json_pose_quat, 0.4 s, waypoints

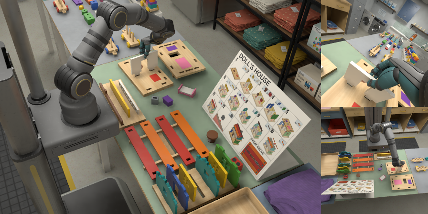R 439 255 121, -22 -2 -98, -7 100 -1, 5, tips 12 30 105, 20 48 105, 5 48 106. Base. Camera -93 -981 1103, 32 64 -70, 90 -45 0
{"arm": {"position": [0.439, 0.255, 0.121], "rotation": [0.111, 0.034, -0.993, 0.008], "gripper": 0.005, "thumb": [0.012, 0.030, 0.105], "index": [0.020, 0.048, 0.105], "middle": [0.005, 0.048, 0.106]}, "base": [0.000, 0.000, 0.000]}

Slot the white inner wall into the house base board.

{"arm": {"position": [0.439, 0.255, 0.119], "rotation": [0.107, 0.032, -0.994, 0.010], "gripper": 0.000, "thumb": [0.012, 0.037, 0.103], "index": [0.019, 0.045, 0.104], "middle": [0.005, 0.044, 0.105]}}
